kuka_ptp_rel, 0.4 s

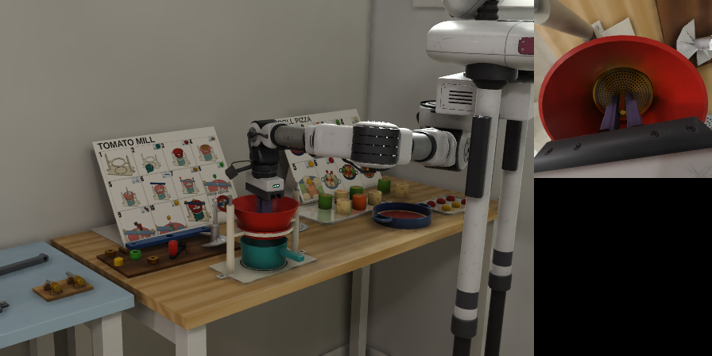R joints -91 100 92 117 82 84 92, 608 231 111, 0 0 -100, 89 -46 0, 11. Torso joints 686. Base. Camera -256 1582 622, 52 -82 -24, -84 -54 1

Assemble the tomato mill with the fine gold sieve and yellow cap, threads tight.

PTP_REL {A1 0.03, A2 -0.05, A3 0.10, A4 -0.01, A5 0.11, A6 -0.06, A7 -0.01}
GRIP(40.5)
